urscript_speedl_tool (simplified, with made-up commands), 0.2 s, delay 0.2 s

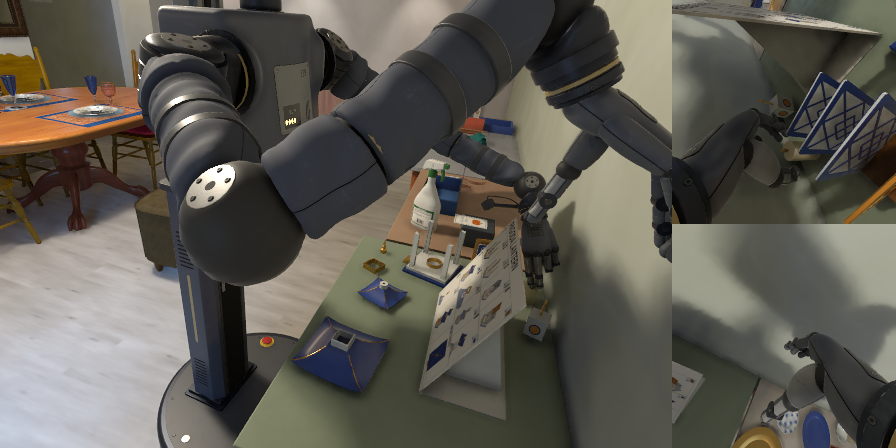R 276 171 354, 0 100 0, 92 0 -40, 96, tips 15 -12 123, 21 106 124, 4 106 125, -13 107 122, -28 104 102. L 518 532 796, 34 93 -13, 35 0 94, 48, tips 15 -15 124, 24 -78 125, 7 -78 125, -10 -40 66, -21 -39 60. Base. Camera 607, 3 47 88, 100 -6 0

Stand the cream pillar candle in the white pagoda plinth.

right: speedl(in_tool([0.000, 0.000, 0.000, 0.00, 0.00, 0.00]), a=5)
right: rq_move(0)
right: set_thumb([0.000, 0.000, 0.000])
right: set_index([0.000, 0.000, 0.000])
right: set_middle([0.000, 0.000, 0.000])
right: set_ring([0.000, 0.000, 0.000])
right: set_little([0.000, 0.000, 0.000])
left: speedl(in_tool([0.005, 0.000, 0.009, 0.00, 0.00, 0.00]), a=5)
left: rq_move(135)
left: set_thumb([0.000, 0.017, 0.002])
left: set_index([0.000, -0.012, 0.002])
left: set_middle([-0.001, -0.007, 0.001])
left: set_ring([0.000, 0.000, 0.000])
left: set_little([0.005, -0.003, 0.002])
set_base([0.000, 0.000, 0.00])
